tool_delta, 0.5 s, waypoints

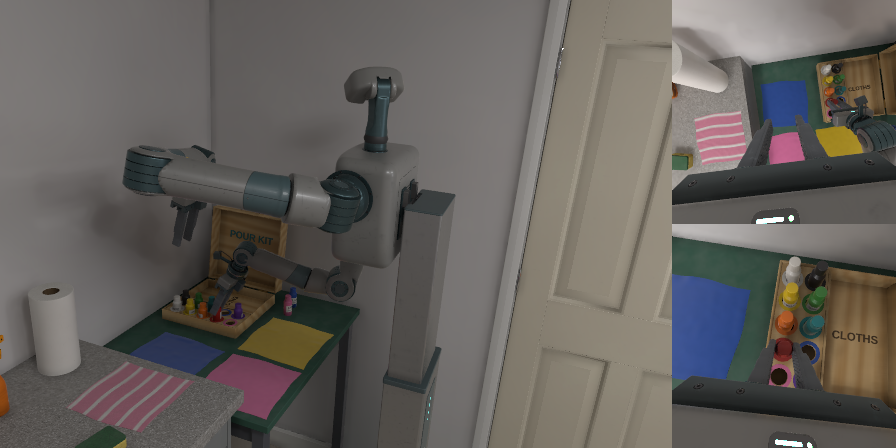R -363 994 1819, -40 91 13, 36 2 93, 30. L -419 642 1593, -24 97 10, 36 0 93, 42. Base. Camera 1073, 2 34 94, 100 -6 0

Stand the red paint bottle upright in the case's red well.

R493500513500500500496 L500500500 B500500500
